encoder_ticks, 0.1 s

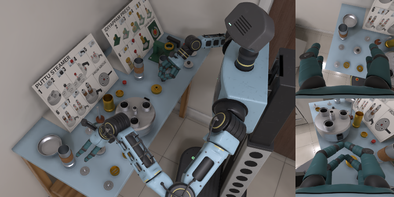R joints -36 50 12 140 68 -46 59, 382 -177 910, 52 62 -59, 79 -61 6, 0, tips 19 -7 130, 19 6 130, -19 6 131, -19 -6 131. L joints 40 62 -28 113 56 -81 122, 555 321 1012, 58 -2 -82, -4 -100 0, 112, tips 19 66 131, 19 -66 131, -19 -66 131, -19 66 131. Torso joints 693. Base. Camera 187 820 2022, 16 -59 -79, -96 -26 0
1642,2615,2179,3642,2826,1521,2721,0,19,-7,130,19,6,130,-19,6,131,-19,-6,131,2499,2759,1725,3336,2688,1127,3435,112,19,66,131,19,-66,131,-19,-66,131,-19,66,131,693,0,0,2048

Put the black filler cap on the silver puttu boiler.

1510,2403,2182,3637,2666,1661,2613,0,19,-5,129,19,2,129,-19,2,129,-19,-2,129,2499,2758,1725,3335,2687,1127,3436,112,19,66,131,19,-66,131,-19,-66,131,-19,66,131,692,0,0,2048
